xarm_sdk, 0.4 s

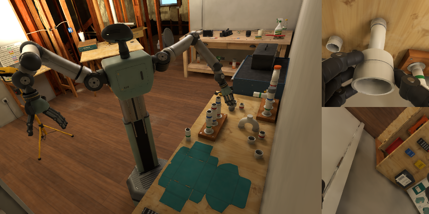R 404 -496 605, 16 -2 -99, 14 99 1, 126, tips 0 -75 145, 23 74 147, 0 74 147, -23 74 147. L 290 703 237, 37 30 -88, -64 77 -1, 45, tips 0 30 144, 23 -23 145, 0 -33 147, -23 -27 146. Base. Camera 1257 -235 1102, -79 28 -55, 41 91 -13
right.set_servo_cartesian([403.8, -496.2, 604.9, 179.6, 9.4, 172.0])
right.set_gripper_position(850)
right.move_thumb(0.0, -75.3, 145.1)
right.move_index(23.0, 73.7, 146.7)
right.move_middle(0.0, 73.7, 146.7)
right.move_ring(-23.0, 73.7, 146.7)
left.set_servo_cartesian([290.3, 702.5, 236.8, -179.3, 28.4, -140.3])
left.set_gripper_position(301)
left.move_thumb(0.0, 29.7, 144.3)
left.move_index(23.0, -22.8, 145.0)
left.move_middle(0.0, -32.6, 147.0)
left.move_ring(-23.0, -26.7, 146.2)
base.move(0.0, 0.0, 0.0)

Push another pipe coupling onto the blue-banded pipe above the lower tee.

right.set_servo_cartesian([403.9, -496.7, 604.7, 179.5, 9.4, 172.0])
right.move_ring(-23.0, 73.6, 146.8)
left.set_servo_cartesian([196.6, 675.1, 292.9, -178.9, 27.6, -144.3])
left.set_gripper_position(203)
left.move_thumb(0.0, 5.8, 136.3)
left.move_index(23.0, -15.4, 143.0)
left.move_middle(0.0, -12.4, 141.9)
left.move_ring(-23.0, -13.8, 143.1)
base.move(0.0, 0.1, 0.0)
